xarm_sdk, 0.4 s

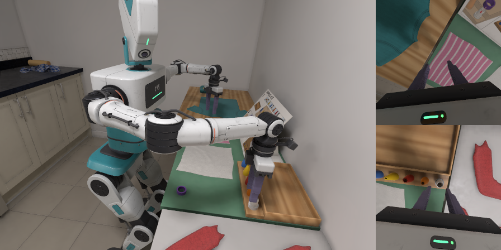R 583 -208 84, 1 -1 -100, 13 -99 1, 48. L 335 436 103, 0 0 -100, 74 -67 0, 60. Base. Camera 475 -746 577, -21 87 -45, 96 26 5
right.set_servo_cartesian([582.5, -208.5, 84.4, 179.6, -0.5, 7.4])
right.set_gripper_position(316)
left.set_servo_cartesian([334.9, 436.2, 102.7, -180.0, 0.1, 47.8])
left.set_gripper_position(398)
base.move(0.0, 0.0, 0.0)

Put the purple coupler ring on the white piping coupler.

right.set_servo_cartesian([492.6, -206.9, 88.6, 180.1, 0.1, 7.9])
right.set_gripper_position(361)
left.set_servo_cartesian([334.7, 436.1, 102.9, -180.0, 0.1, 47.8])
base.move(-0.2, 0.0, 0.0)
